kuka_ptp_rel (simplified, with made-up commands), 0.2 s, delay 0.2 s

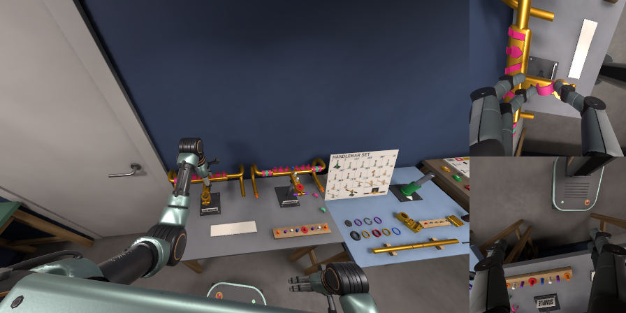R joints -40 14 128 12 -88 -85, 204 -270 944, -2 2 -100, -6 100 2, 126, tips 0 -75 146, 12 74 147, -12 74 147. L joints 24 -4 88 6 -110 25, 540 176 1061, 3 -16 -99, -93 -36 3, 34, tips 0 17 145, 12 -42 146, -12 -25 149. Torso joints 932. Base. Head 6 47. Camera 132 8 1693, 68 7 -73, 11 -99 0

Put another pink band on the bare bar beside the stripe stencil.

R: PTP_REL {A1 -0.07, A2 -0.02, A3 0.04, A4 -0.03, A5 0.04, A6 0.00}
L: PTP_REL {A1 6.17, A2 -2.21, A3 -13.29, A4 -1.38, A5 7.34, A6 -6.16}
L: GRIP(19.3)
